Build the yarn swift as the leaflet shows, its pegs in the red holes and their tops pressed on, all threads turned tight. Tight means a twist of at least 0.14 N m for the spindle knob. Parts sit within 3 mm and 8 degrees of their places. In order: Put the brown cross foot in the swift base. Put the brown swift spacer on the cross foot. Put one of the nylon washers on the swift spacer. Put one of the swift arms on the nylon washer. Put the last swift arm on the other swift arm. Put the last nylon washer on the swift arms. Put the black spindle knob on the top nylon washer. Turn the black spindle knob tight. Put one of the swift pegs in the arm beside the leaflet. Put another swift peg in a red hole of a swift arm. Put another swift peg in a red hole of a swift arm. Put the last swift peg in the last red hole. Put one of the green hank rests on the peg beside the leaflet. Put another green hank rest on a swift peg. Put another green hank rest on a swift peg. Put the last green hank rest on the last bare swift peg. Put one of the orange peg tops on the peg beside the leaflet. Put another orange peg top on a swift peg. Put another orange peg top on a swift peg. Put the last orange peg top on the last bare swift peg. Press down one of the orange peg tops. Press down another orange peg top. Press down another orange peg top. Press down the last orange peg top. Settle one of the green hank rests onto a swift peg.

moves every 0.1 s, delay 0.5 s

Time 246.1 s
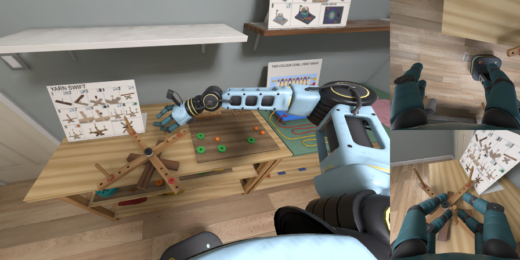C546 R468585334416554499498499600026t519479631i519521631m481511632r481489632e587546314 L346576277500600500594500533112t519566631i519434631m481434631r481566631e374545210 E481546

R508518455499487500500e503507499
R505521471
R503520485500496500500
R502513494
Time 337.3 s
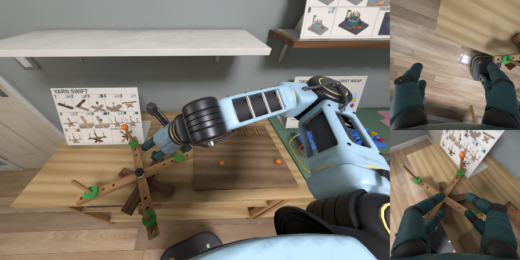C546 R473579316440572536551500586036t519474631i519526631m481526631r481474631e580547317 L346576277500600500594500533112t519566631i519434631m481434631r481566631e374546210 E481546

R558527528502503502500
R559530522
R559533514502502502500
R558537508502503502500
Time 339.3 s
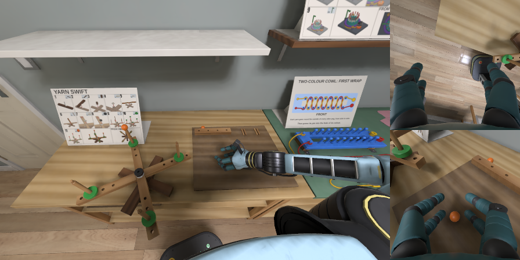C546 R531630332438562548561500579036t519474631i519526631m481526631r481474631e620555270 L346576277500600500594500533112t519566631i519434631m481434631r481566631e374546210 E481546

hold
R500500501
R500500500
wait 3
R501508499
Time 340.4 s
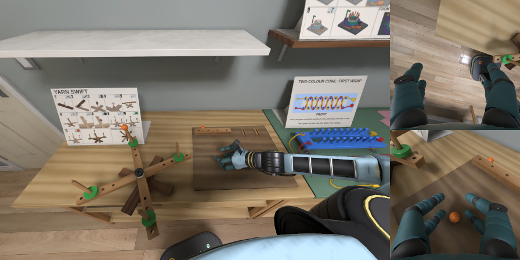C546 R530630332438562548561500579036t519474631i519526631m481526631r481474631e620556271 L346576277500600500594500533112t519566631i519434631m481434631r481566631e374546210 E481546

hold
hold
R501500499
R501501499
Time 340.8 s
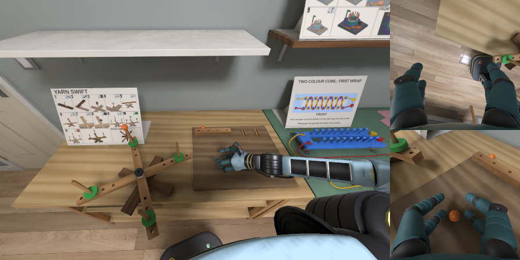C546 R530633332438562548561500579036t519474631i519526631m481526631r481474631e620559271 L346576277500600500594500533112t519566631i519434631m481434631r481566631e374546210 E481546

hold
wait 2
R501500499500500500500
hold
hold
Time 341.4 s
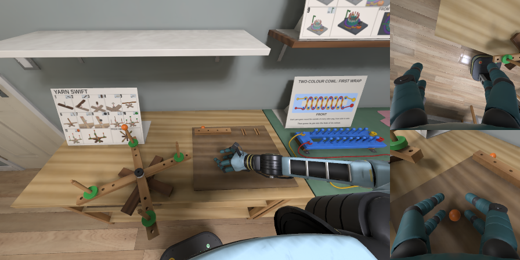C546 R530634332438562548561500579036t519474631i519526631m481526631r481474631e620560271 L346576277500600500594500533112t519566631i519434631m481434631r481566631e374546210 E481546

R501500499
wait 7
R501500499
hold
R501501499
hold
hold
R500500499500500500500
hold
hold
hold
R501500500500500500500
hold
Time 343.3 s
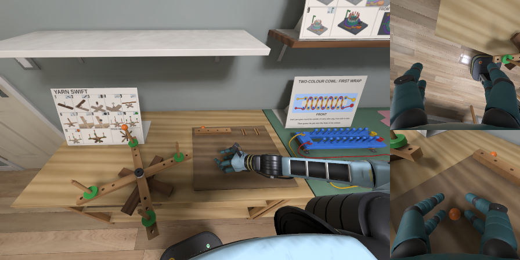C546 R531635332438563548561500579036t519474631i519526631m481526631r481474631e620560271 L346576277500600500594500533112t519566631i519434631m481434631r481566631e374546210 E481546

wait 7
R501492499
R501484499
R501475500
R502469502
R505461509
R509455515
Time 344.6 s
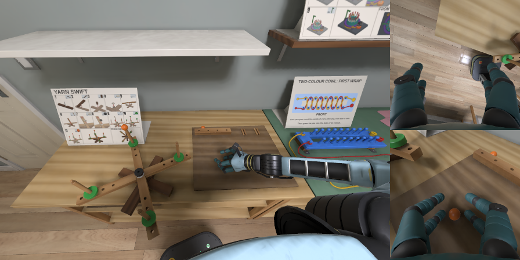C546 R531634332438563548561500579036t519474631i519526631m481526631r481474631e620559271 L346576277500600500594500533112t519566631i519434631m481434631r481566631e374546210 E481546

R513455516e503486484
R517460515e503488482 Le501499500
R523467515e502493481
R527473517e502495483
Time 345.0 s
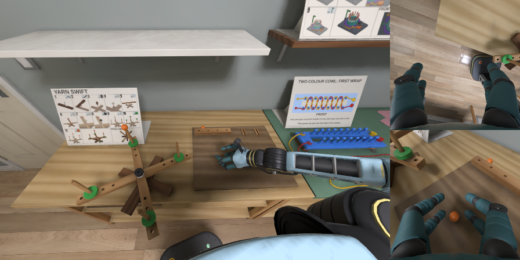C546 R531625333438563548561500579036t519474631i519526631m481526631r481474631e621555267 L346576277500600500594500533112t519566631i519434631m481434631r481566631e374546210 E481546

R526482518e501497490
R522492516e500499497
R516503512e499501503
R510510507e499503505
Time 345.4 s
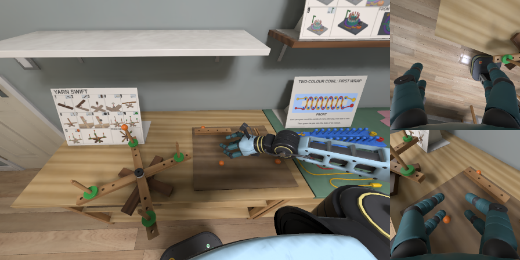C546 R538610339439563547561500579036t519474631i519526631m481526631r481474631e622550261 L346576277500600500594500533112t519566631i519434631m481434631r481566631e374545210 E481546

R505510503
hold
hold
hold
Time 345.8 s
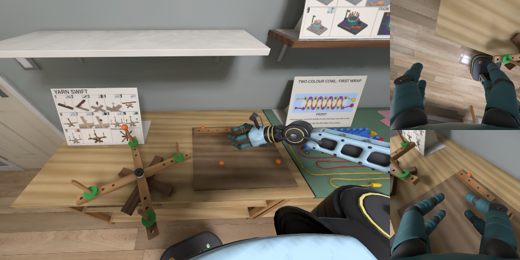C546 R544607344438563547561500579036t519474631i519526631m481526631r481474631e622550259 L346576277500600500594500533112t519566631i519434631m481434631r481566631e374545210 E481546

hold
R501497499 L501497499
R501491499e500491501 L501491499e500492501
R501482499e500483501 L501481499e500484501
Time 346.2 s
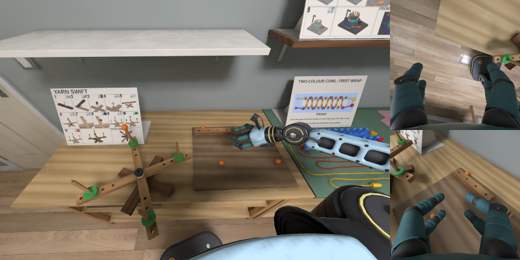C546 R545610345438563548561500579036t519474631i519526631m481526631r481474631e622550260 L346576277500600500594500533112t519566631i519434631m481434631r481566631e374545210 E481546

R500474499e500476500 L500473499e500476502
R500470499e500475499 L500470499e500474502
R500472499e500476500 L500472499e500474501
R501474499e500475501 L501474499e500474500
R501479499e500474503 L501479499e500475499
L501487499
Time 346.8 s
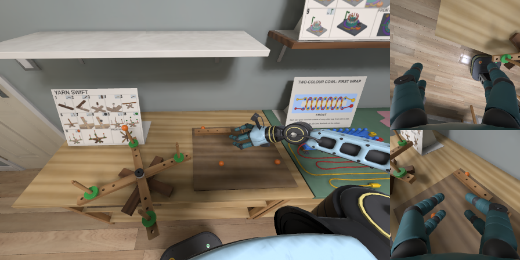C546 R545609345438563547561500579036t519474631i519526631m481526631r481474631e622549259 L346575277500600500594500533112t519566631i519434631m481434631r481566631e374544210 E481546

hold
hold
hold
B500500501
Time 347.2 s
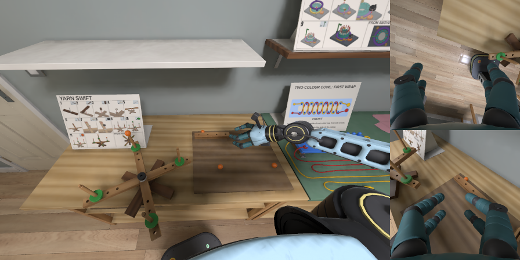C546 R545608345438563547561500579036t519474631i519526631m481526631r481474631e622549259 L346575277500600500594500533112t519566631i519434631m481434631r481566631e374544210 E481546

B499500508
B498500521
R500499499 B497501537
B497501550
B496501561
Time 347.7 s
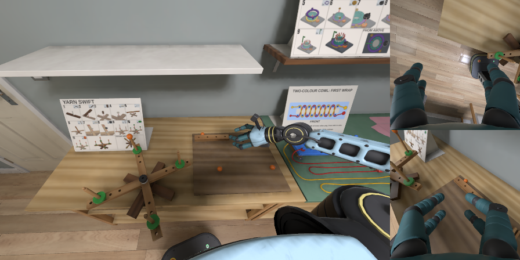C546 R545610345438563547561500579036t519474631i519526631m481526631r481474631e622550260 L346576277500600500594500533112t519566631i519434631m481434631r481566631e374545210 E481546

B495501568
B495501571
B495500571
B495500567
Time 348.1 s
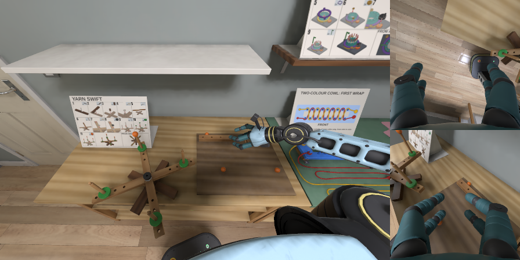C546 R545609345438563547561500579036t519474631i519526631m481526631r481474631e622550260 L346576277500600500594500533112t519566631i519434631m481434631r481566631e373545210 E481546

B495501559
B496501548
B497501535
B499500520
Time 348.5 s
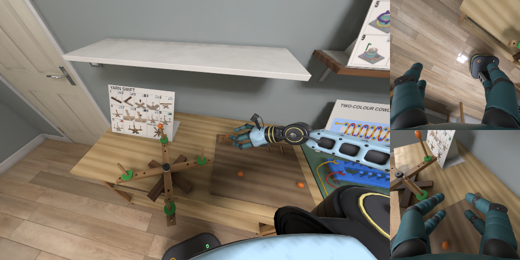C546 R545609345438563547561500579036t519474631i519526631m481526631r481474631e622550260 L346576277500600500594500533112t519566631i519434631m481434631r481566631e374545210 E481546

hold
hold
hold
hold
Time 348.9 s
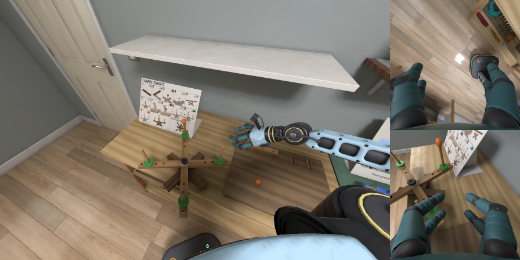C546 R545609345438563547561500579036t519474631i519526631m481526631r481474631e622550261 L346576277500600500594500533112t519566631i519434631m481434631r481566631e374545209 E481546

hold
hold
hold
hold
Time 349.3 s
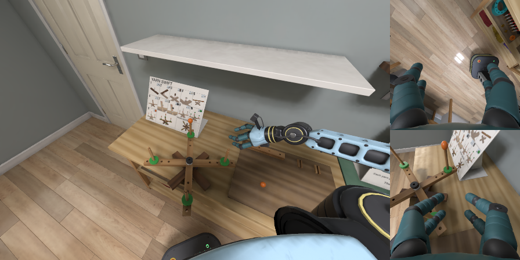C546 R545610345438563547561500579036t519474631i519526631m481526631r481474631e622550260 L346576277500600500594500533112t519566631i519434631m481434631r481566631e374545210 E481546

E493502
E471510
E442521
E421529
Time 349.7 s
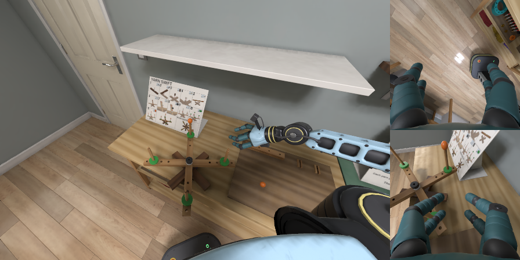C546 R545609345438563548561500579036t519474631i519526631m481526631r481474631e622550260 L346576277500600500594500533112t519566631i519434631m481434631r481566631e374545210 E481546

E421529
E443521
hold
hold
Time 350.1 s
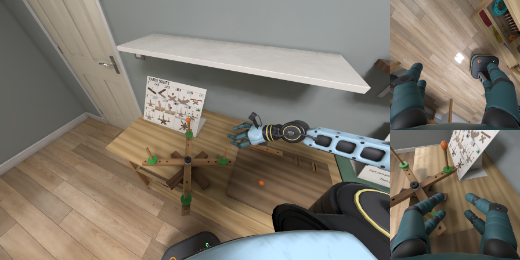C548 R534609349434563541553500585036t519474631i519526631m481526631r481474631e618550272 L342575262500600500591500542112t519566631i519434631m481434631r481566631e376545198 E475548

hold
hold
hold
hold
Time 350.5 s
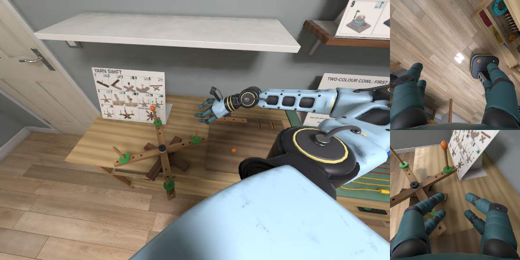C554 R501607356425563522529500596036t519474631i519526631m481526631r481474631e603548304 L340573221500600500576500564112t519566631i519434631m481434631r481566631e389543168 E460554

R509500496
R519500492500500498500
R533502486498501494500
R544504482497501490500
R552508480496502486500
R556511479495502483500e510485461
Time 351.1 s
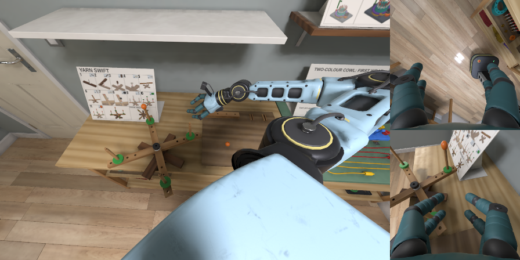C554 R498607356425563520526500596036t519474631i519526631m481526631r481474631e602547306 L340573217500600500575500566112t519566631i519434631m481434631r481566631e391543166 E458555

R557513481495502482500e508486462
R555515483494502483500
R548517485495502484500
R539520486495502486500
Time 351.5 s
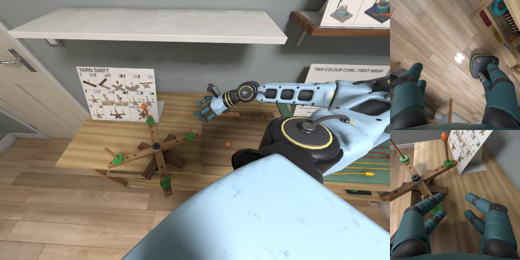C554 R512608351431570520528500596036t519474631i519526631m481526631r481474631e606544295 L340573217500600500575500566112t519566631i519434631m481434631r481566631e391543166 E458555

R530530487495502485500
R522542487494502484500
R515552489494502483500e493499537
R509555492495502484500e491508544
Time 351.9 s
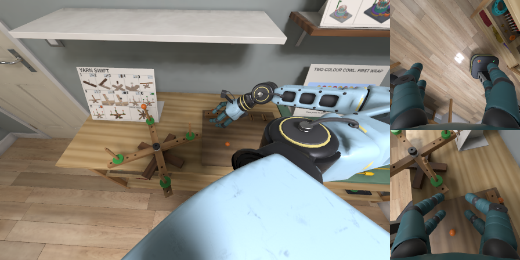C554 R528613345445581518530500595036t519474631i519526631m481526631r481474631e608540283 L340573218500600500575500566112t519566631i519434631m481434631r481566631e391543166 E458555

R505548495497502488500
R502539497498501493500
R502527498
R501518498
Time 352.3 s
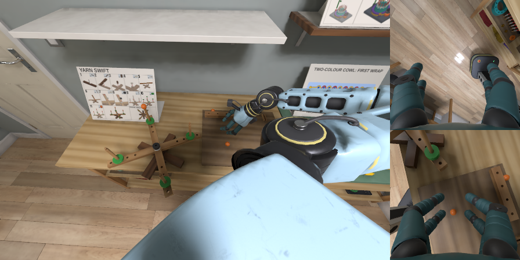C554 R538624341460591513533501595036t519474631i519526631m481526631r481474631e606536288 L340573218500600500575500566112t519566631i519434631m481434631r481566631e391543166 E458555

R501510498
hold
hold
R501500500
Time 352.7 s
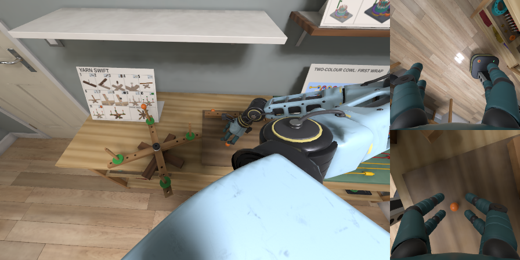C554 R540640339472595510534500594036t519474631i519526631m481526631r481474631e604540300 L340573218500600500575500566112t519566631i519434631m481434631r481566631e391543166 E458555

hold
hold
R501509499
R501518499
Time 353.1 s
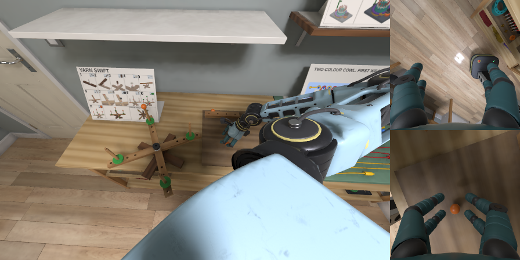C554 R540644339472596510534500594036t519474631i519526631m481526631r481474631e603541302 L340573217500600500575500566112t519566631i519434631m481434631r481566631e391543166 E458555

R500522499
R501519499
R501512499
R501506499501501500500
hold
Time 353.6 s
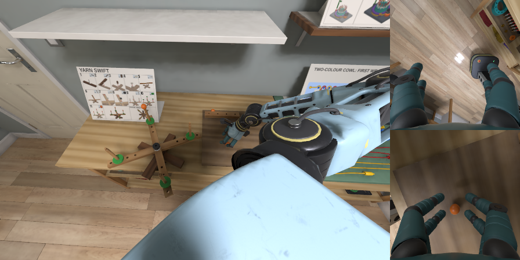C554 R540647339472596510534500594036t519474631i519526631m481526631r481474631e602542303 L340573218500600500575500566112t519566631i519434631m481434631r481566631e391543166 E458555

hold
hold
hold
hold
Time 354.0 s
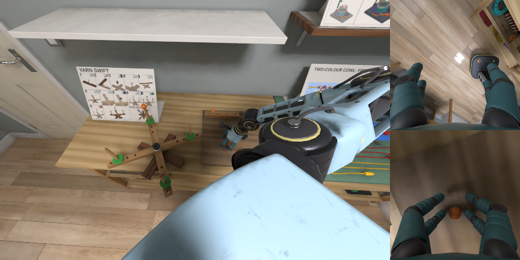C554 R540652339472596510535500594036t519474631i519526631m481526631r481474631e601544306 L340573217500600500575500566112t519566631i519434631m481434631r481566631e391543166 E458555

hold
R500499500
hold
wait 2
R501500500m500492500r500508500
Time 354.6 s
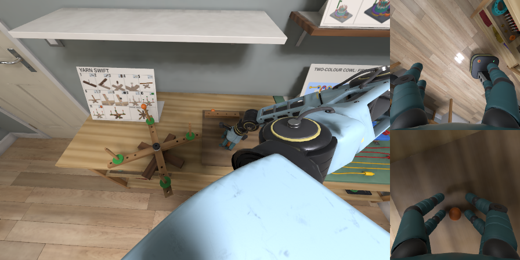C554 R540651339472595511535500594036t519474631i519526631m481526631r481474631e601544307 L340573218500600500575500566112t519566631i519434631m481434631r481566631e391543166 E458555

Rm500491500r500510500
Rm500491500r500510500
Rm500492500r500507500
Rm500490499r500509499
Rm500490499r500512498
Rm500489498
hold
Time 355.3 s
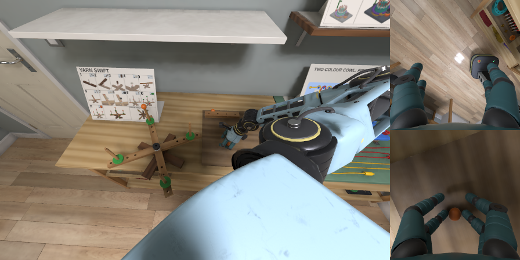C554 R540652339472595511535500594036t519474631i519526631m481520631r481481632e601544307 L340573217500600500575500566112t519566631i519434631m481434631r481566631e391543166 E458555

hold
R500493500
R500485500
R500473499500499500500e508492481
R499463499500498500500
R495450499500496500500
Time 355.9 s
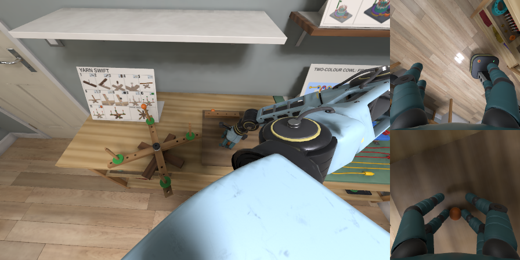C554 R540651339472596511535500594036t519474631i519526631m481519633r481482633e601544307 L340573218500600500575500566112t519566631i519434631m481434631r481566631e391543166 E458555

R489441501500495500500
R480437506500493501500
R472438512499492501500e501502498
R463443513499492501500e498510513
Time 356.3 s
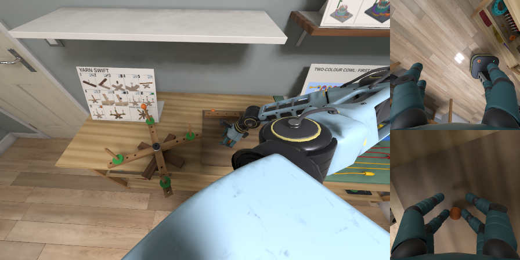C554 R539644339472596511534500594036t519474631i519526631m481519633r481482633e603541301 L340573217500600500575500566112t519566631i519434631m481434631r481566631e391543166 E458555

R455448510499493500500
R447453503500493500500
R442458496500493500500
R438464488500493501500
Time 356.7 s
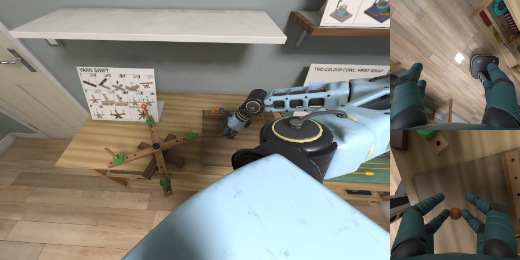C554 R534624341472595509528499596036t519474631i519526631m481519633r481482633e605538296 L340573218500600500575500566112t519566631i519434631m481434631r481566631e391543166 E458555

R437469481500494501500
R438473474500494501500
R439476469500494501500
R442480463500493501500
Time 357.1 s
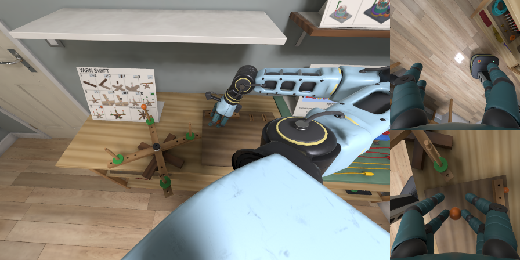C554 R515606343472596506519500598036t519474631i519526631m481519633r481482633e601543307 L340574218500600500575500566112t519566631i519434631m481434631r481566631e391543166 E458555

R443482460500493501500
R442485464500492501500
R439487470500492501500e427509534
R435489477500493501500
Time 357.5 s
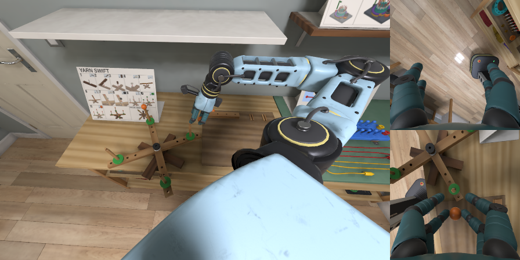C554 R494597334471596503512500599036t519474631i519526631m481519633r481482633e588548324 L340574217500600500575500566112t519566631i519434631m481434631r481566631e391543166 E458555

R433491480500493501500
R432494481500493501500
R432497481500492501500
R432499481501493501500
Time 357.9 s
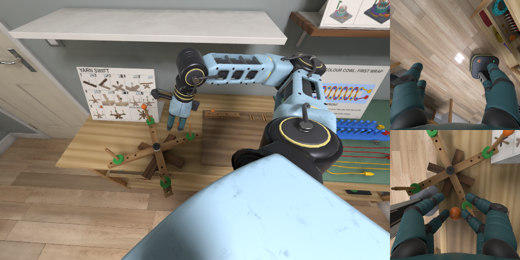C554 R476593324471596501504500600036t519474631i519526631m481519633r481482633e566553338 L340573217500600500575500566112t519566631i519434631m481434631r481566631e391543166 E458555

R431502482501493501500
R431506482501493502500
R434510483500493502500
R443517486500494502500
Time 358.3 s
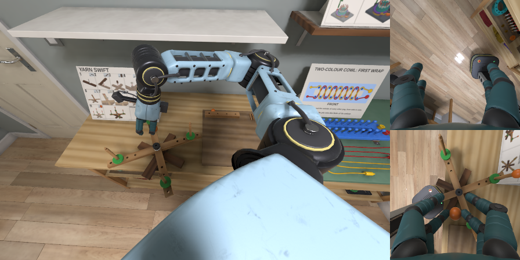C554 R453590317471596498495500600036t519474631i519526631m481519633r481482633e540553343 L340573217500600500575500566112t519566631i519434631m481434631r481566631e391543166 E458555

R456522489
R473523494501498502500
R487521497
R496514500
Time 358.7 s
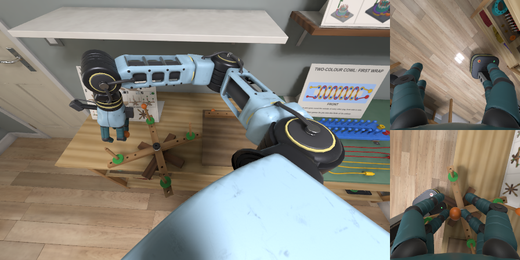C554 R430591311472596496487500599036t519474631i519526631m481519633r481482633e516554339 L340573217500600500575500566112t519566631i519434631m481434631r481566631e392543166 E458555

R501508501
hold
hold
hold
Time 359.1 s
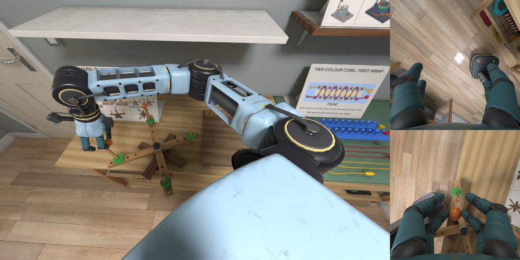C554 R418598308472596495484500599036t519474631i519526631m481519633r481482633e506556334 L340573217500600500575500566112t519566631i519434631m481434631r481566631e392543166 E458555

hold
hold
hold
R502499501
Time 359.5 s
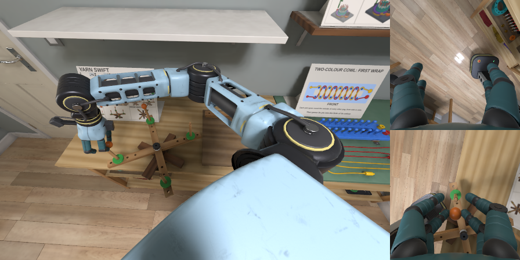C554 R417600308471596496484500599036t519474631i519526631m481519633r481482633e506557333 L340573217500600500575500566112t519566631i519434631m481434631r481566631e392543166 E458555

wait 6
R494500498
R487500497
R484501497
R487502497
R493505498
R498507499
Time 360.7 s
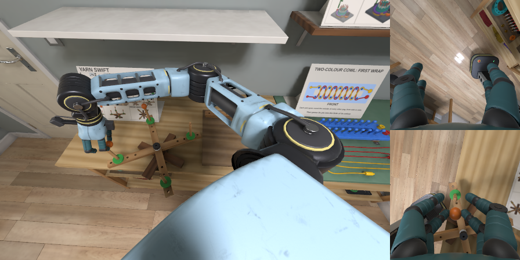C554 R417600308471596496484500599036t519474631i519526631m481519633r481482633e506557333 L340573217500600500575500566112t519566631i519434631m481434631r481566631e391543166 E458555

R501510500
R502511500
R501509500
hold
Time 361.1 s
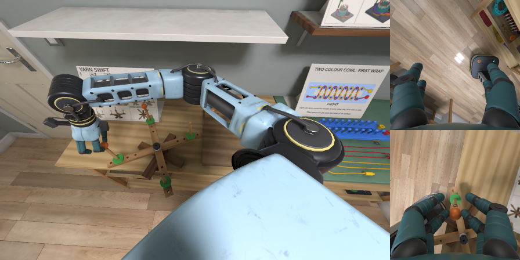C554 R412601307471596496484500599036t519474631i519526631m481519633r481482633e502557331 L340573217500600500575500566112t519566631i519434631m481434631r481566631e392543166 E458555

hold
R502500500
hold
hold
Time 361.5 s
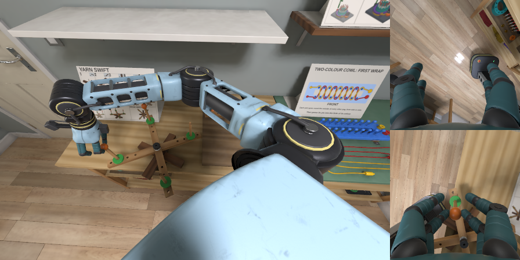C554 R411605307471596496484500599036t519474631i519526631m481519633r481482633e501558330 L340573217500600500575500566112t519566631i519434631m481434631r481566631e391543166 E458555

Rm500494499r500506499
Rm500499500r500501500
Rt500498500i500502500m500502500r500498500
Rt500495500i500505500m500504499r500496499
Rt500498500i500502500
Rt500502500i500498500m500503499r500497499
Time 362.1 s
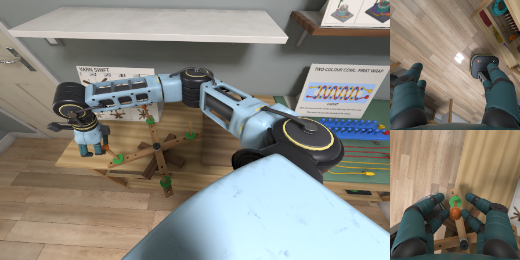C554 R411605307471596496484499599036t519474631i519526631m481519633r481482633e502559330 L340573217500600500575500566112t519566631i519434631m481434631r481566631e391543166 E458555

Ri500497500m500507499r500492499
Rm500505499r500494499
Rm500503499r500497499
Rm500500499r500500499
